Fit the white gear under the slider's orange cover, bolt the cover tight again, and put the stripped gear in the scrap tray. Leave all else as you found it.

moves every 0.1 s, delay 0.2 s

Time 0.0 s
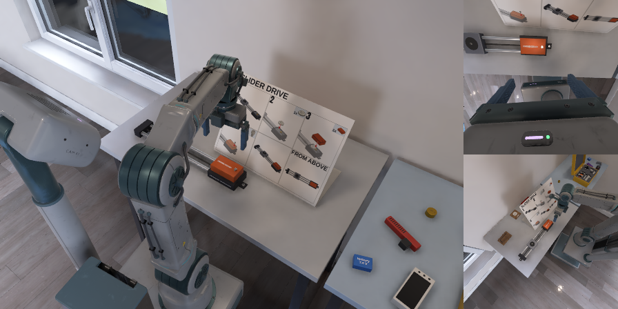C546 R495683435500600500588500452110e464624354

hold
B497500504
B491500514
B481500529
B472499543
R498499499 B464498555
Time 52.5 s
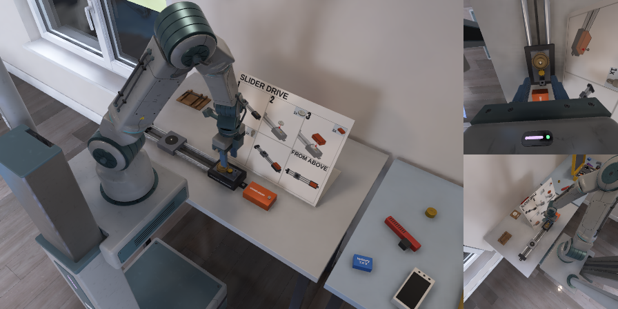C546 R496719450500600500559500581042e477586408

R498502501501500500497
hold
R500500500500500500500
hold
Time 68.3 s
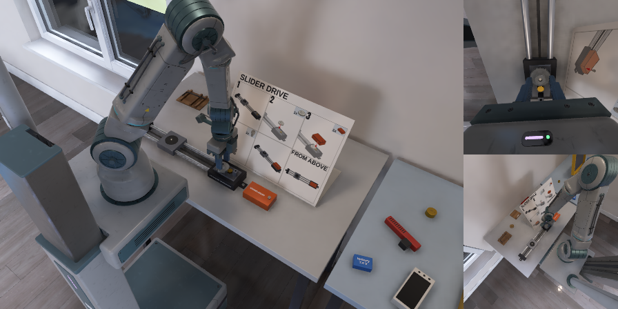C546 R493726453500600500554500584042e480587420

R539497466501502500513
R542501464501502500500
R541502465500503500509
R534505470
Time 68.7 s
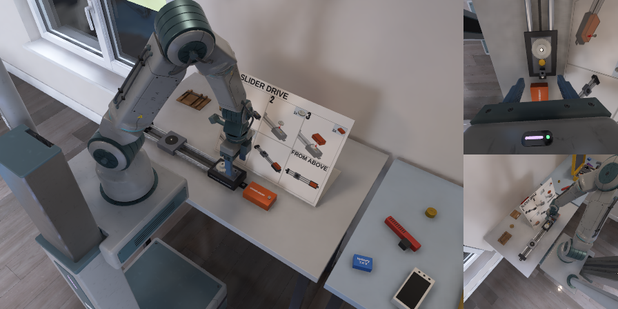C546 R503720444500600500555500583068e478586406

R526509477
R515513487500501499500
R506514494
R501508499
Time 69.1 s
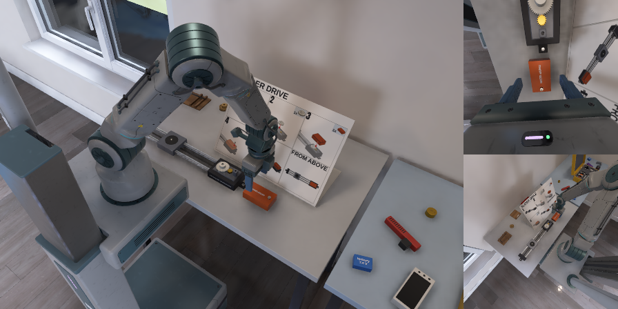C546 R520722430500600500558500582078e483592396

hold
hold
hold
hold
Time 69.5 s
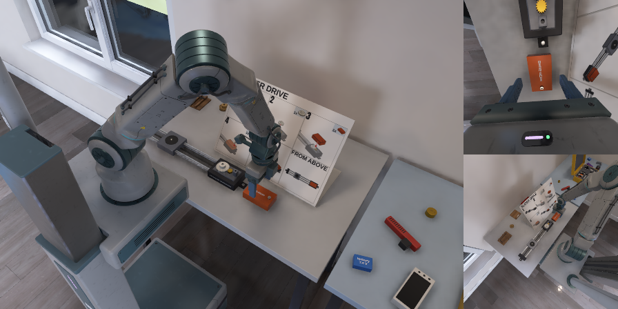C546 R522726428501600501558499581078e486594396

R500510500499500501495
R501520499
R502525499
R501522499
R500516499
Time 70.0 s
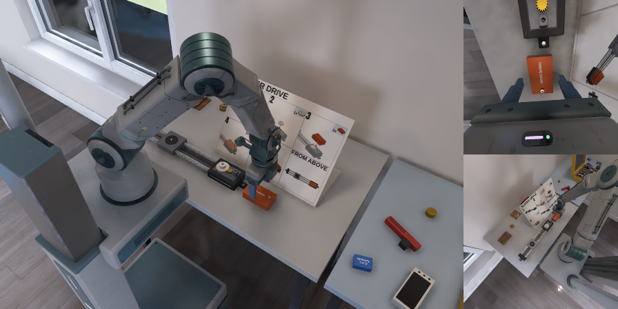C546 R522730428500600500558501581073e489597397

R500509500
R500504500
hold
hold
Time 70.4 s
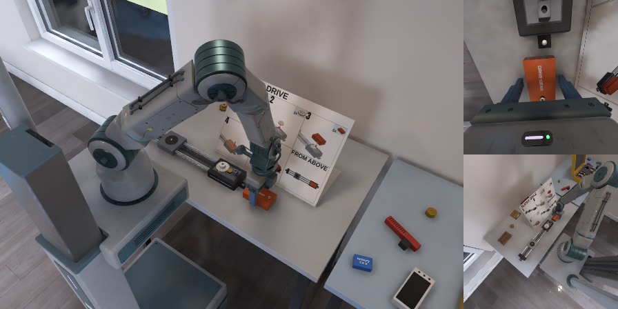C546 R522737428500600500558500581073e494601399

hold
R500500500500500500460
R500500500500500500460
R500500500500500500460
R500500500500500500490
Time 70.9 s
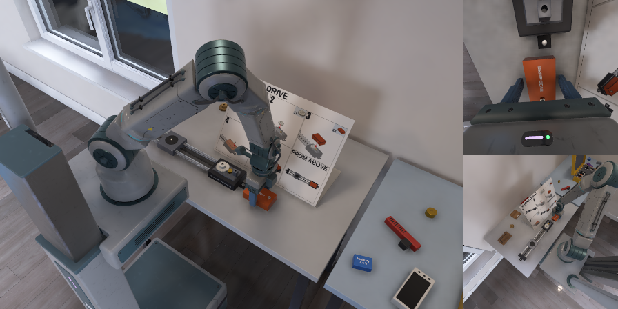C546 R522738428500600500558500581068e494601399

R500500500500500500490
R500500500500500500490
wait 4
R500490500
R500479501
R497466503e476481489
R491461508
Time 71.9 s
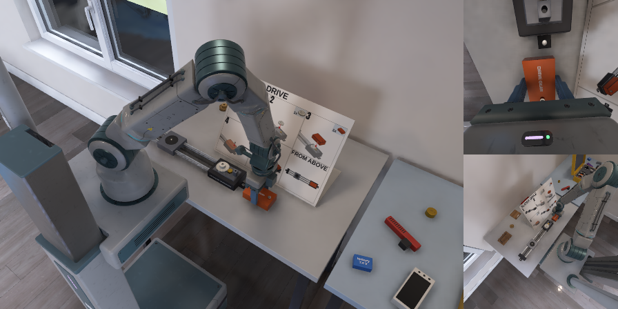C546 R522736428500600500559500581056e493600399

R478470519
R465486532
R459497538
R460500537
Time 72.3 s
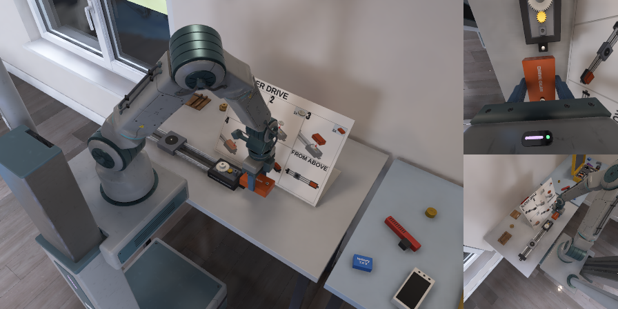C546 R518722432500600500559500581056e482591398

R465501531
R472502524
R482504515
R491505508
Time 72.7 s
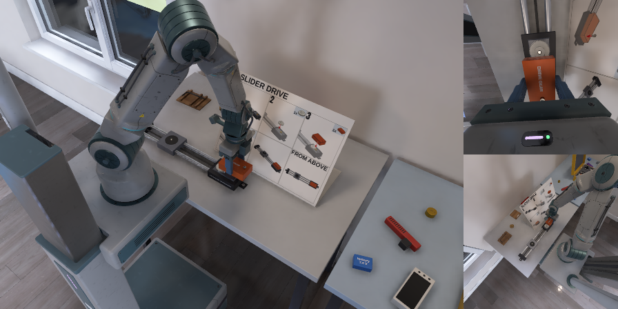C546 R501722447500600499559500581056e478586412

R496504503
R499501501
hold
hold
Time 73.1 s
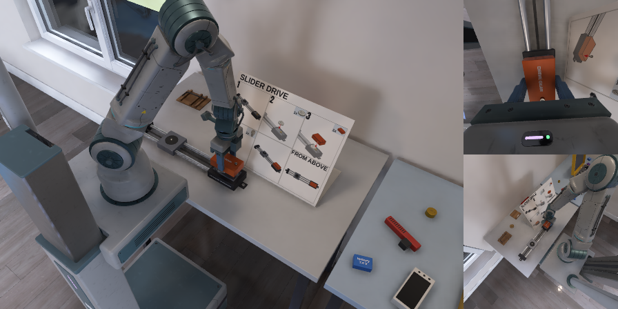C546 R496724451500600500559500581056e478586417

hold
R500507500
R500514500
R500514500
R500511500
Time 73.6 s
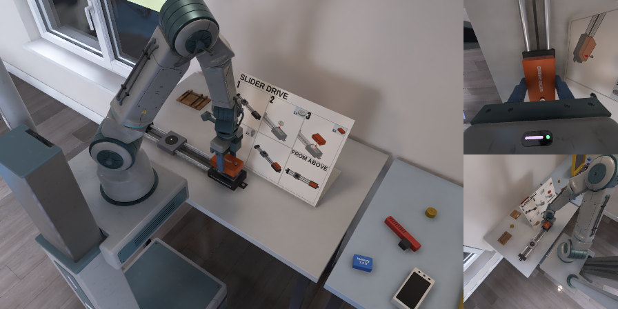C546 R496725451500600500558500581056e479587418

R500508500
R500507500
R500504500
hold
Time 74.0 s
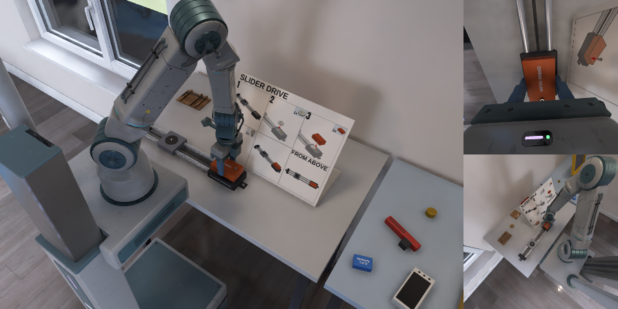C546 R496730451500600500558500581056e483590422

hold
R500500500
hold
hold
hold
